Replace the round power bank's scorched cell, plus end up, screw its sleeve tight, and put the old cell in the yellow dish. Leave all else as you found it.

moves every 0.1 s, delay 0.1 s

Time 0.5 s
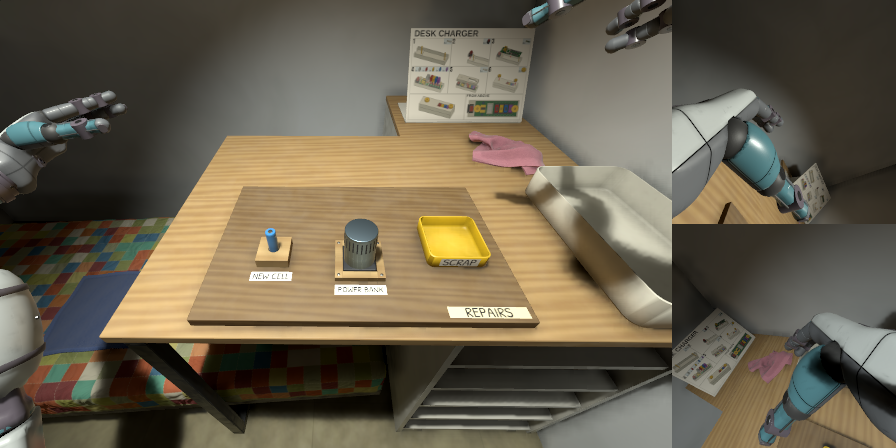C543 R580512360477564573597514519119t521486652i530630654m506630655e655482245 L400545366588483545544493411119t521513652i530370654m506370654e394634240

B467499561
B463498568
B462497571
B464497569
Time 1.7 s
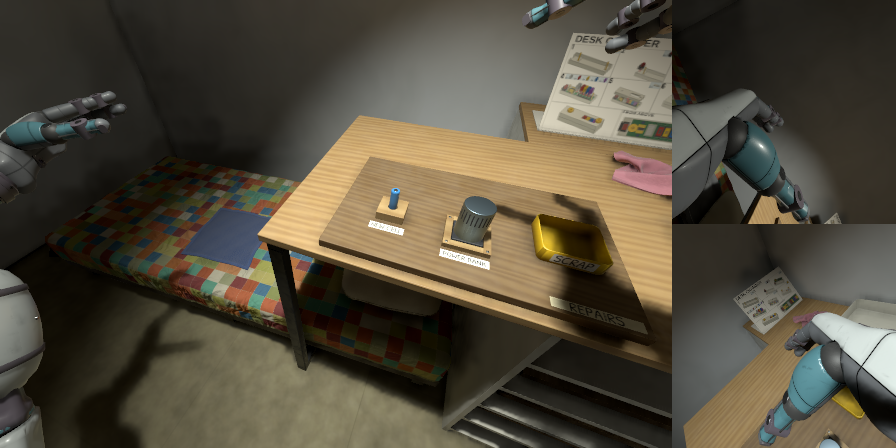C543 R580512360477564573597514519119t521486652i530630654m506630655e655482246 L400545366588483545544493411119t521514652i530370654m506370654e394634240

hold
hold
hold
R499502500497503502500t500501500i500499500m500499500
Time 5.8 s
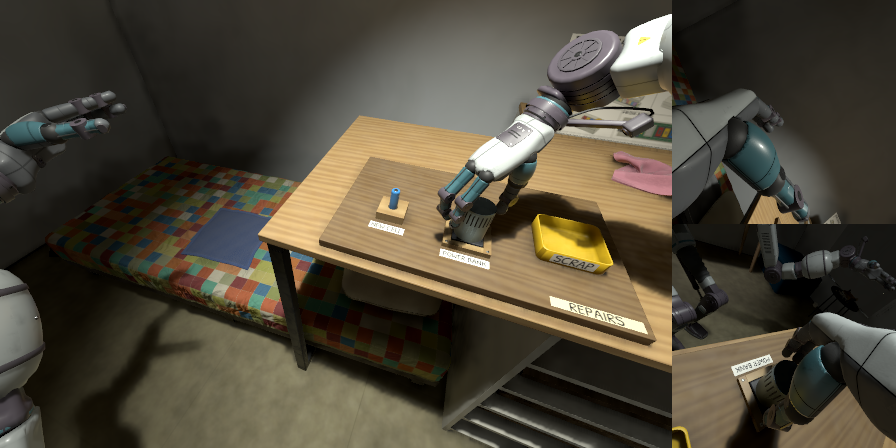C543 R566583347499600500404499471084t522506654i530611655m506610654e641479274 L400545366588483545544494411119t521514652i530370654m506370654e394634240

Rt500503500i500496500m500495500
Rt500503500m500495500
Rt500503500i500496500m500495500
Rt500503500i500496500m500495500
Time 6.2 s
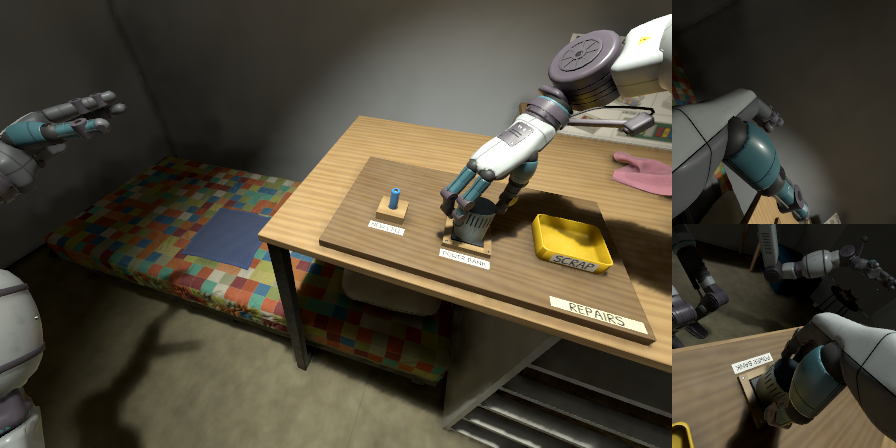C543 R567583347500600500404500471076t522509654i530606655m506604655e641479274 L400545366588483545544494411119t521514652i530370654m506370654e395634240

Rt500503500i500496500m500495500
Rt500504500i500496500m500495500
Rt500504500i500496500m500495500
Rt500504500i500496500m500495500
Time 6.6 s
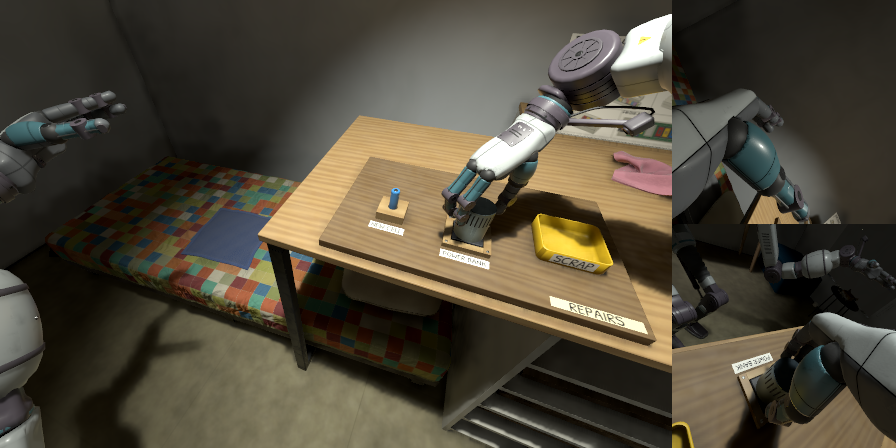C543 R567583347500600500404500471066t522513654i530601655m506597655e641479274 L400545366588483545544494411119t521514652i530370654m506370654e395634240

Rt500504500i500495500m500495500
Rt500504500i500495500m500495500
Rt500504500i500494500m500500499
Rt500504500i500494500m500501500
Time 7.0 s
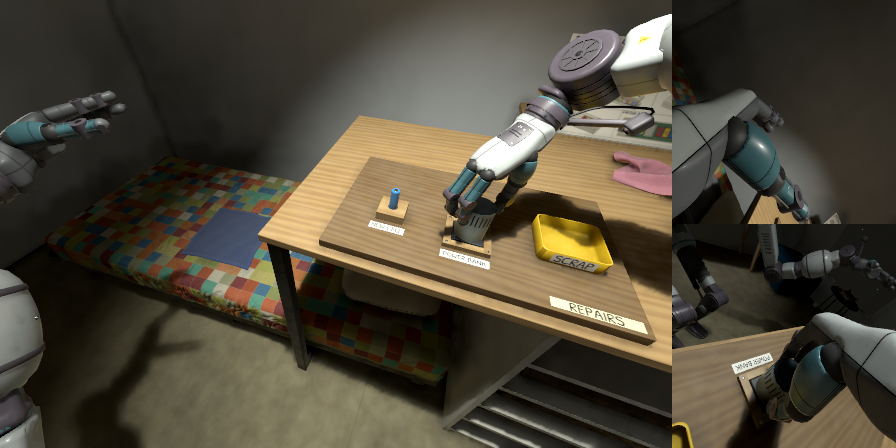C543 R567583347500600500404500471056t522518653i530595655m506594655e641479274 L400545366588483545544494411119t521514652i530370654m506370654e395635240

Rt500504500i500499500m500501500
Rt500505499
R500500500500497500500t500505500
R500500500500493500500t500505500
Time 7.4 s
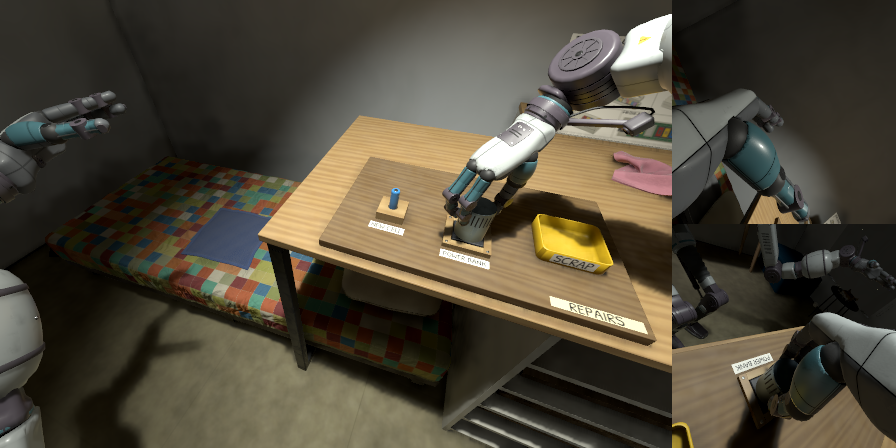C543 R566583347500600500405500469052t522523653i530596655m506595655e641479274 L400545366588483545544494411119t521514652i530370654m506370654e395635240

R500500500500488500500t500509499i500491499m500496499
R500501501500485500500t501519496i500484497m500493498
R500500500500478500500t501528493i500478495m500489497
R501500500500471500500m501491498
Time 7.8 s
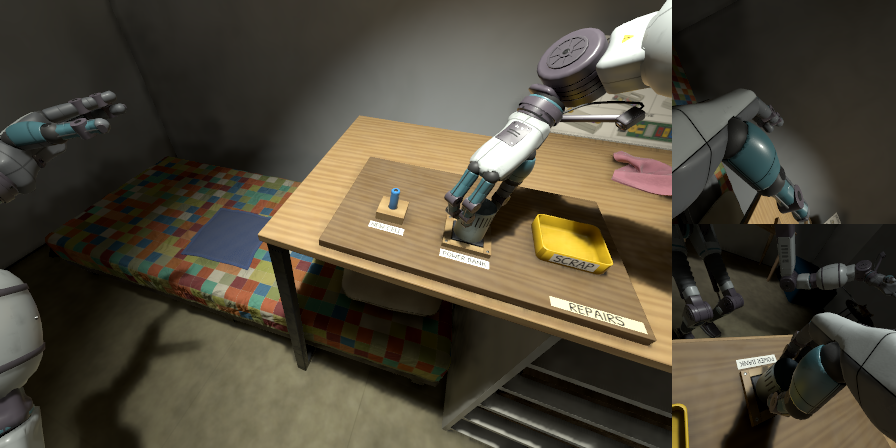C543 R567583347500600500414500449048t525525653i529594655m505593654e638480279 L400545366588483545544494411119t521514652i530370654m506370654e395634240

R501500500500459500500t498528493i500478495m501490498
R500500500500449500500t497528493
R500500500500444499500e468502533
R500500500500444499500e477509528
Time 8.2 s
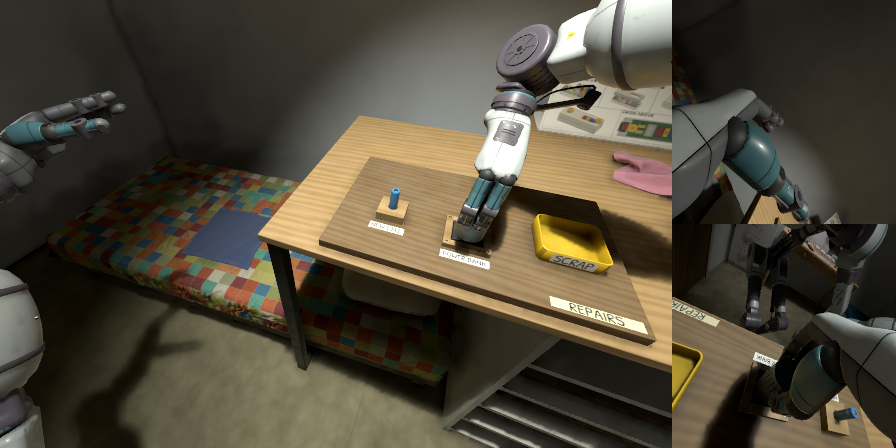C543 R567583347499600500464500407048t520525653i530593654m505593654e627481291 L400545366588483545544493411119t521514652i530370654m506370654e395634240

R500500500500444499500
R500500500500444500500t503529493e479498516
R499500499501444499500
R500501499501444499500
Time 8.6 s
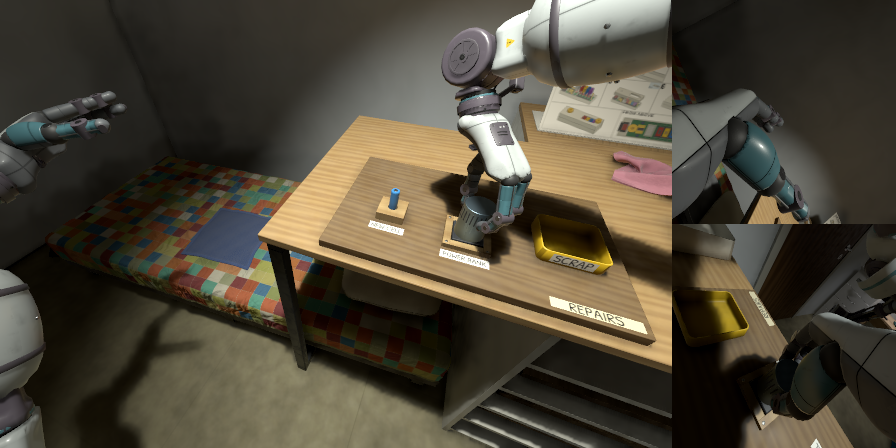C543 R567582348499600500542500409048t520524653i530592654m506593654e619481298 L400545366588483545544493411119t521514652i530370654m506370654e395634240

R500501499501444499500e494491499
R501501498500444500500
R501501498501444500500
R501501498501444500500
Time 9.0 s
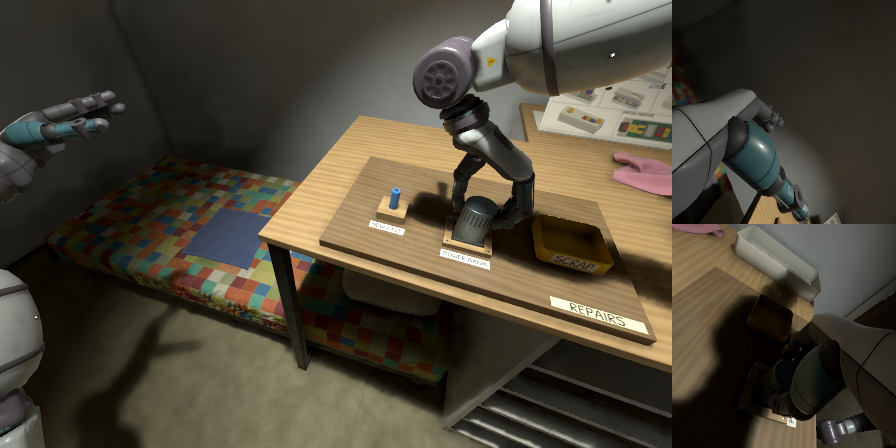C543 R566582348499600499595500468048t520524653i530592654m506592654e619478296 L400545366588483545544493411119t521514652i530370654m506370654e395634240

R501501498501444500500t504530493i499481496e526499477
R501501498501443500500
R501502498501443501500
R501502498501444501500
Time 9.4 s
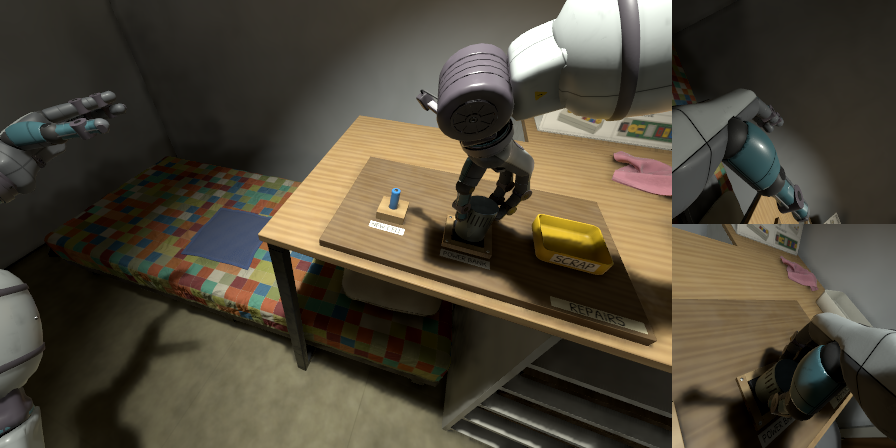C543 R566582348501600499588500547048t523523653i530592654m506592654e632479285 L400545366588483545544494411119t521514652i530370654m506370654e395634240

R501502499501445502500e555529452
R501502499501446502500
R501502498501450502500
R501502498501454502500
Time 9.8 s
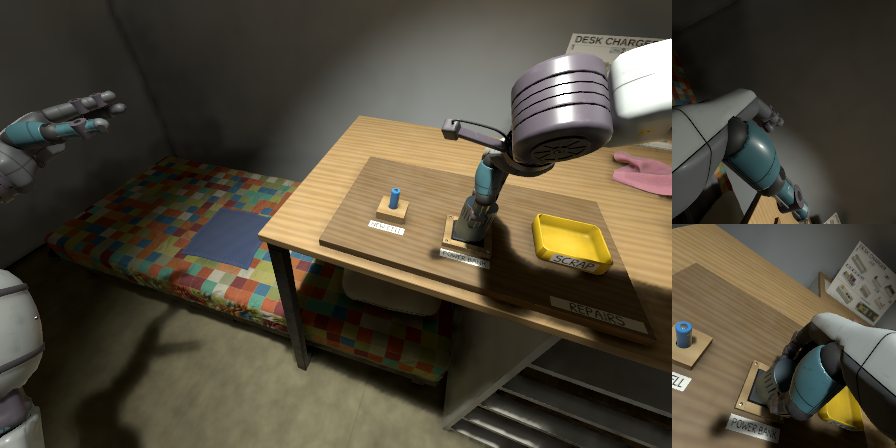C543 R566582348502600499532500595048t524523653i530592654m506591654e652491266 L400545366588483545544494411119t521514652i530370654m506370654e394634241

R500502499500458502500t500531492e536544460
R500502500500464502500
R501502500500474503500t499519496i500488498m500495499
R501501500500486502500t500503500i500498500m500499500
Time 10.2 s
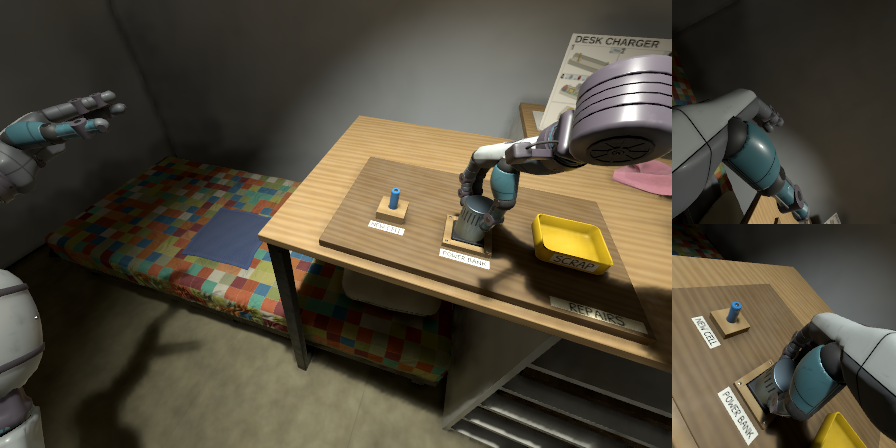C543 R566582348501600500482500598048t524524653i530593654m506592654e662504254 L400545366588483545544494411119t521514652i530370654m506370654e395634241

R500502500500495502500t500499500i500501500m500501500
R500502500
Rt499500500m500501500
Rt499500500i500501500m500501500
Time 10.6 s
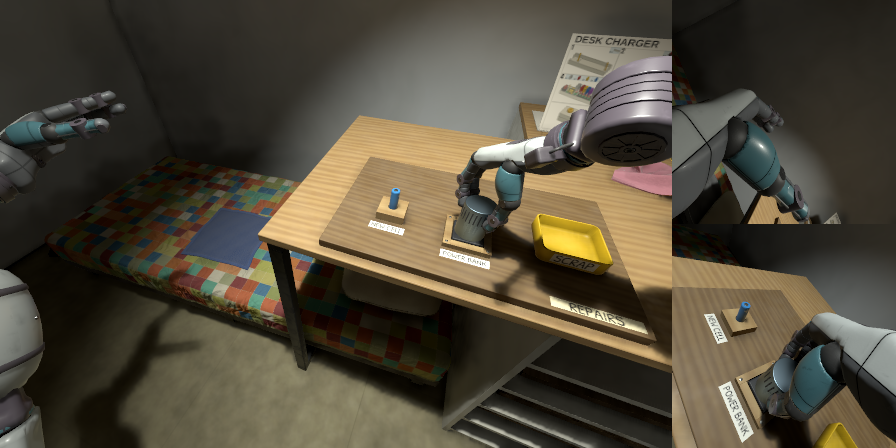C543 R567583347500600500477500597052t524521653i530595655m505593654e663506252 L400545366588483545544494411119t521514652i530370654m506370654e395634240

Rt499496500i500503500m500504500
Rt498494500i499506500m500505500
Rt498496500
Ri500501500m500502500
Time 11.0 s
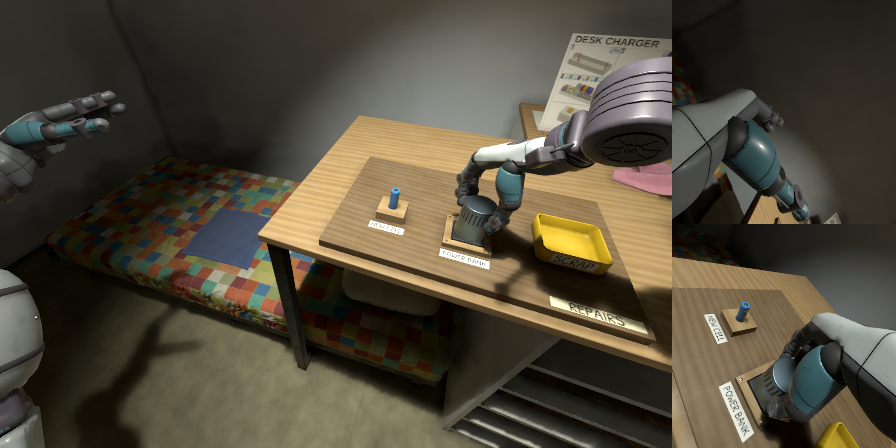C543 R566583347500600500477500597062t523516654i530600655m505598654e663506252 L400545366588483545544494411119t521514652i530370654m506370654e394634240

R499499499500506500500t499501500i500499500
R498498499500513500500
R498498500500523499500
R499499500499531499500
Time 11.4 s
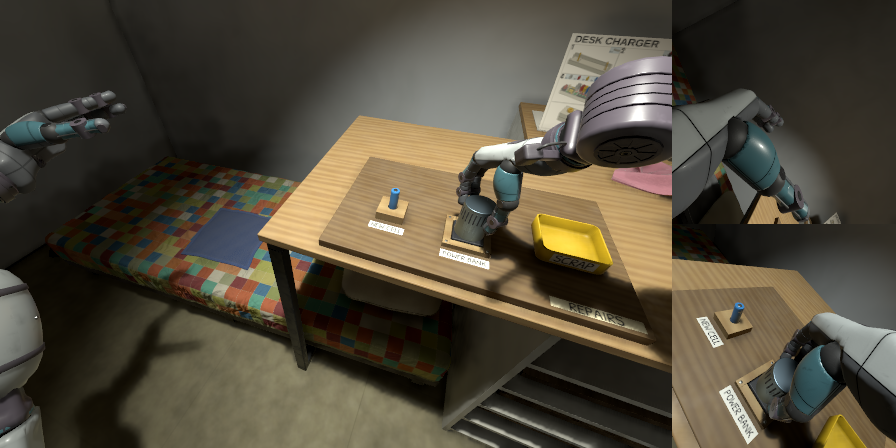C543 R566582347500600500495500600061t522517654i530599655m505598654e660502255 L400545366588483545544494411119t521514652i530370654m506370654e394635241

R500500500499539499500e472464534
R500500501500545499500
R500500501500550499500
R499500501499554499500
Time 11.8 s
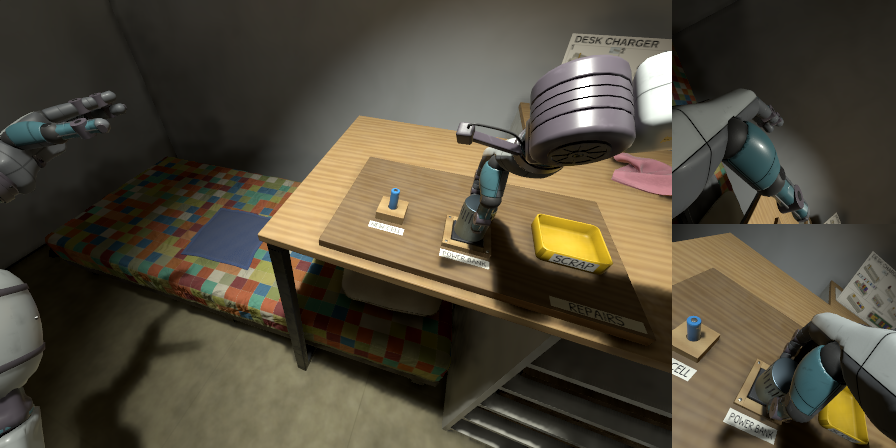C543 R566582347499600500554501584061t522517654i530599655m505598654e647486271 L400545366588483545544494411119t521514652i530370654m506370654e394635240

R500500501499556498500e445471550
R500500500499556498500
R500501500499556498500
R500500500498557498500
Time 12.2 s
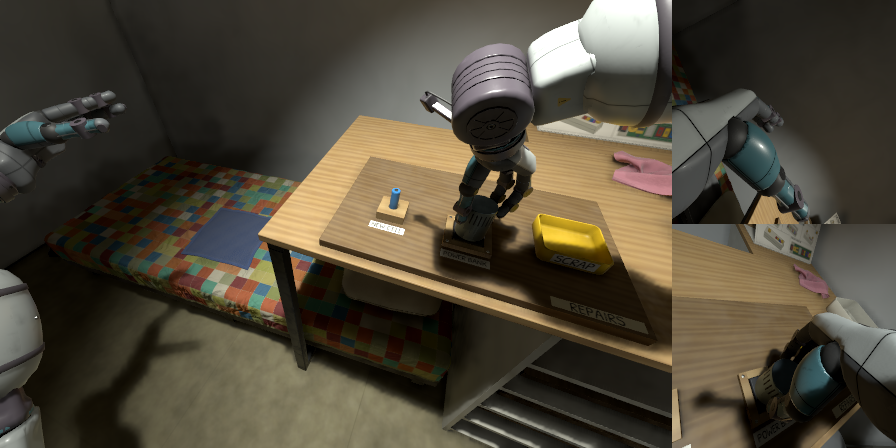C543 R566582347499600501598501520061t522517654i530599655m505598654e627477288 L400545366588483545544493411119t521514652i530370654m506370654e395634240

R500500500498557499500e470502528
R500500501498557499500
R501501501498557499500
R500501501499556500500e495509510
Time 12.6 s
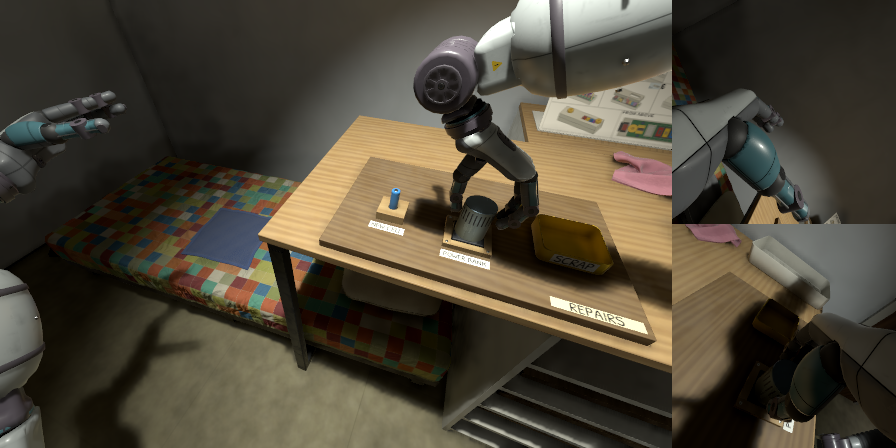C543 R566582347500600501581500442061t522517654i530599655m505598654e618479297 L400545366588483545544494411119t521514652i530370654m506370654e395634240

R500500500499556500500
R501500500499557500500
R501500500499557501500e518511492
R501500500499557501500
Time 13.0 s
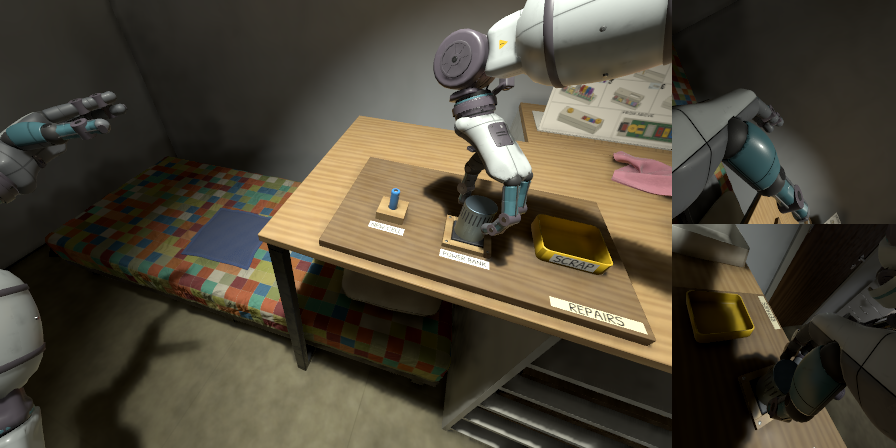C543 R566582347501600501514501401061t522517654i530599655m505598654e621482297 L400545366588483545544493411119t521514652i530370654m506370654e395634240

R501500500499557501500
R500500500499557501500e535509473
R500500500500557501500
R501500500500557501500
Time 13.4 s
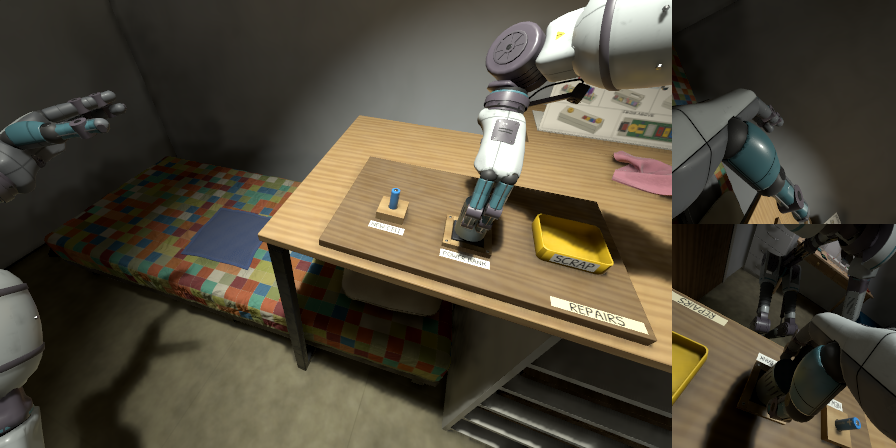C543 R567582347502600500438501422061t522517654i530599655m505598654e634485286 L400545366588483545544494411119t521514652i530370654m506370654e394634240

R500499500500550501500t500504500i500496500m500497500
R499499500501540502500t500505500i500495500m500495500
R499500500501526502500t500505500i500495500m500495500
Rt500504500i500495500m500495500
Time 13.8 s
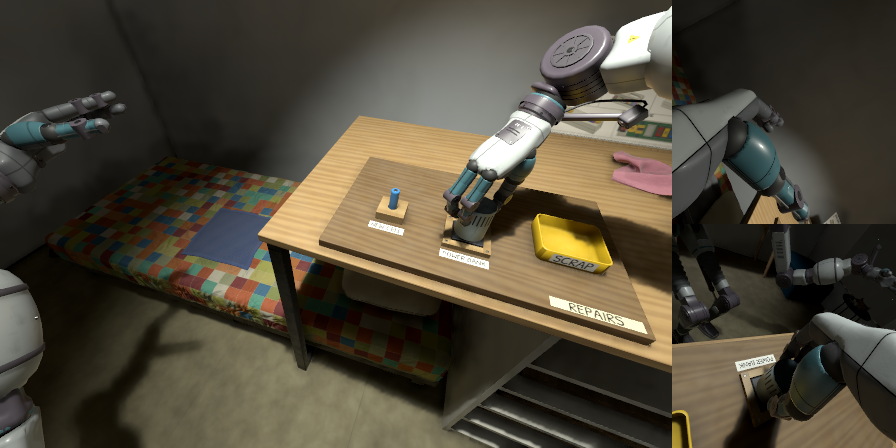C543 R566582347501600499405500469053t522521654i530595655m505594654e644484274 L400545366588483545544494411119t521514652i530370654m506370654e394635241

Rt500499500i500501500m500495500
Rt500505499i500497499m500499499
Rt501517497i500489498m500496499
R500500501500495500500t502528494i500482497m501492498
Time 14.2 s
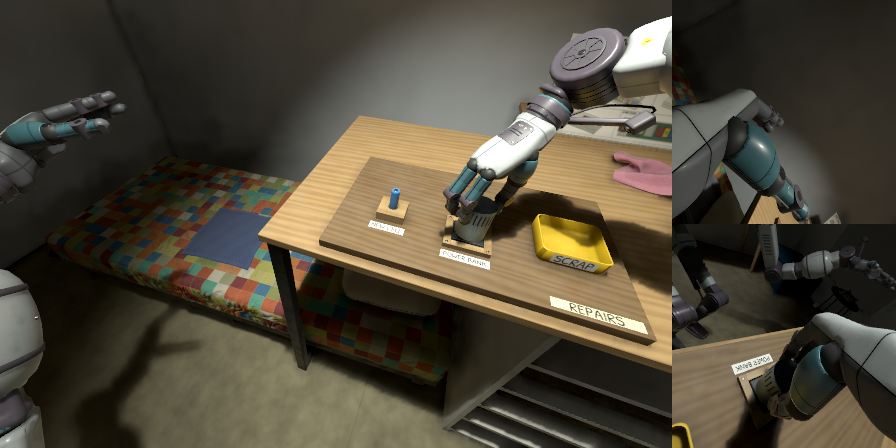C543 R567582347500600500404500470050t522522653i530594654m505593654e645485273 L400545366588483545544494411119t521514652i530370654m506370654e395635240

R500500501500484500500t502529493i500481496m501491497e493503513
R500500501500470500500t502529493i499479496m501489497
R500500500500457500500
R500499500500449500500
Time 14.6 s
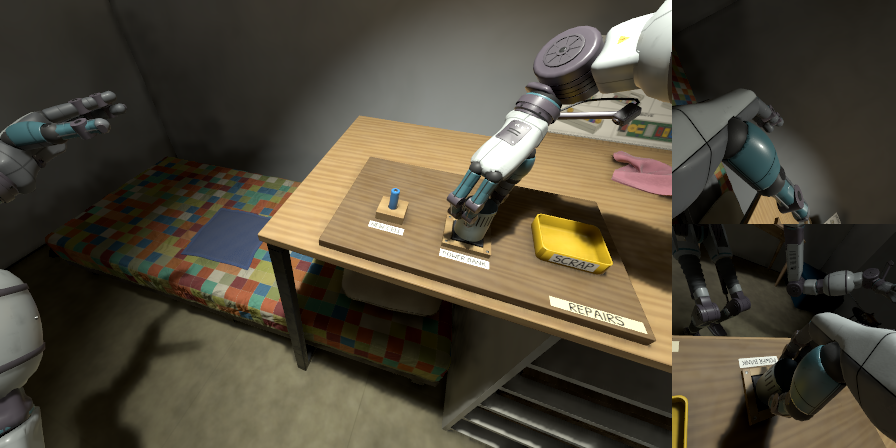C543 R567582347499600500423499436048t522524653i530593654m506592654e639486282 L400545366588483545544494411119t521514652i530370654m506370654e394634240

R500499500500447500500t502529493e466497536
R500500501501446499500
R500500500501446499500
R499500500500446499500e471493521
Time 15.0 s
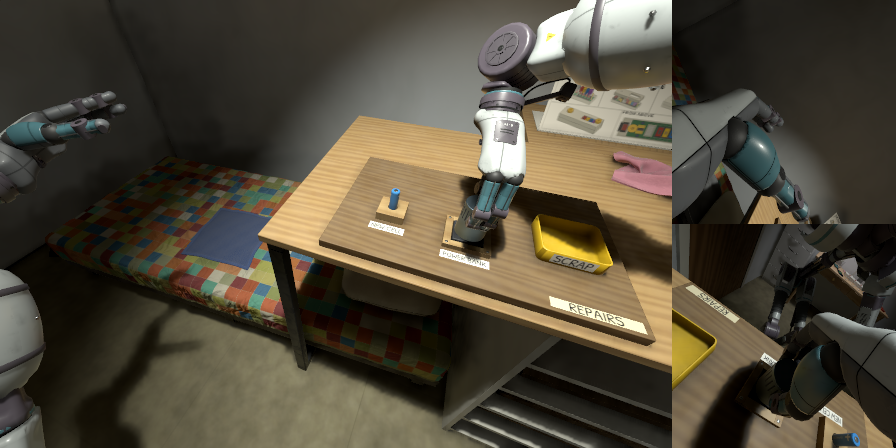C543 R567582347499600500489500401048t522523653i530593654m506592654e626484294 L400545366588483545544494411119t521514652i530370654m506370654e395635240

R499500500500446499500
R500500500500446499500
R500500499501446499500
R500500499501446500500e496492498
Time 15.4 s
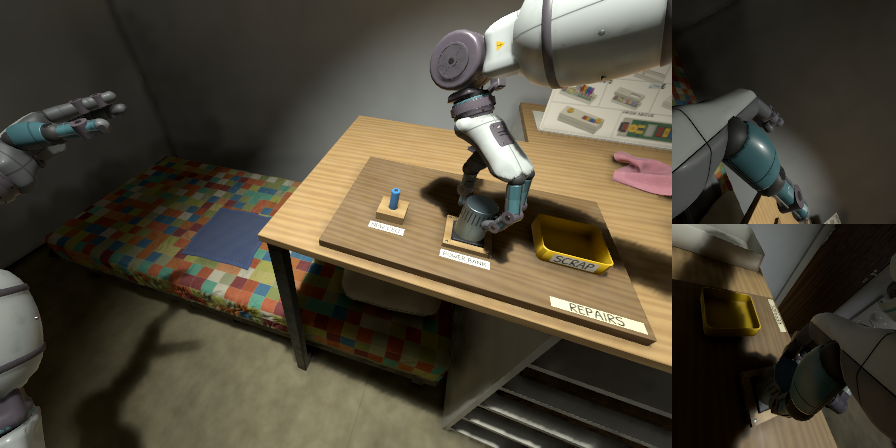C543 R566582348499600500561500421048t522523653i529593654m506592654e618480298 L400545366588483545544493411119t521514652i530370654m506370654e395635240

R500500499501446500500
R500500499501447500500
R500500499501447500500e516496484
R500500499501446500500
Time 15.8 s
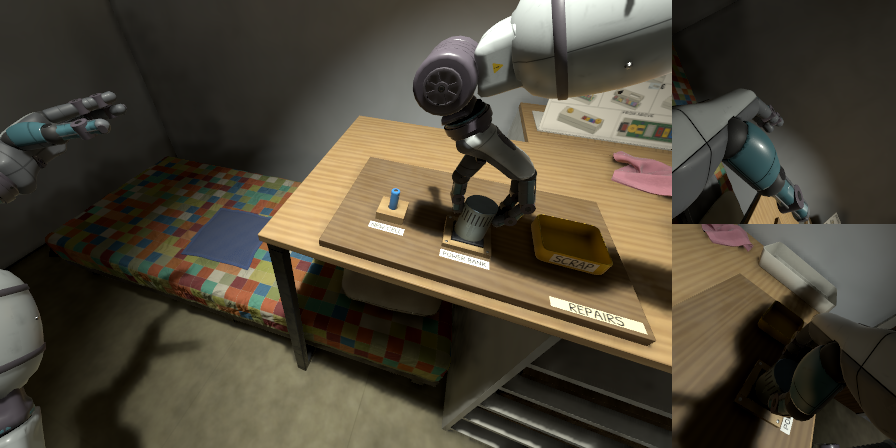C543 R566582348499600499599500486048t522523653i529593654m506591654e622478294 L400545366588483545544494411119t521514652i530370654m506370654e395635240

R501500499501446500500
R501500499501446501500e538510467
R501500499501446501500
R500500499501446501500
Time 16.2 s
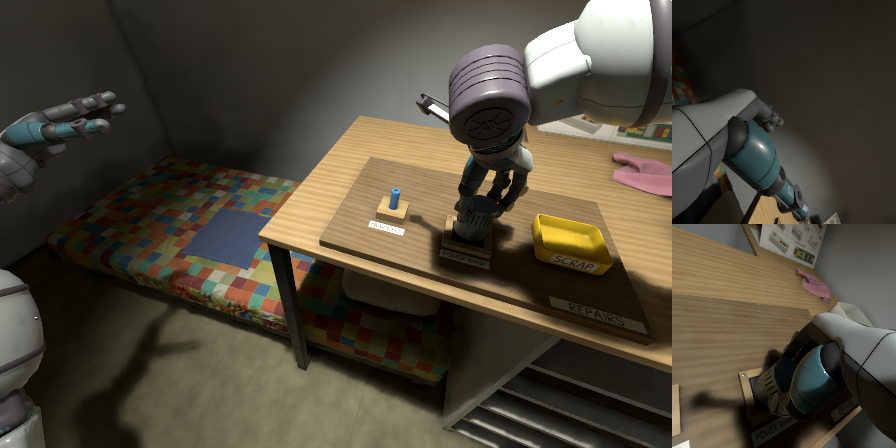C543 R566582348500600499581500559048t522523653i529592654m506591654e636481281 L400545366588483545544493411119t521514652i530370654m506370654e395635240

R500500498501446501500
R500500498500448502500e553544449
R500500498500452502500
R500500499501456502500
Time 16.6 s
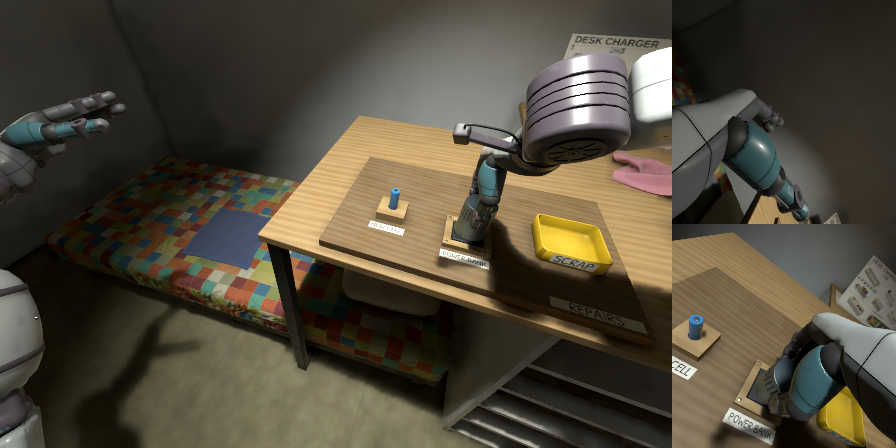C543 R566582347501600499520500598048t523523653i530593654m506591654e655496263 L400545366588483545544494411119t521514652i530370654m506370654e394635240

R500500499501462502500
R500500499500471502500t500521496i500486498m500493499
R500500499499483502500t500506499i500496499m500498499
R500500500499493502500t500499500i499500500m500500499
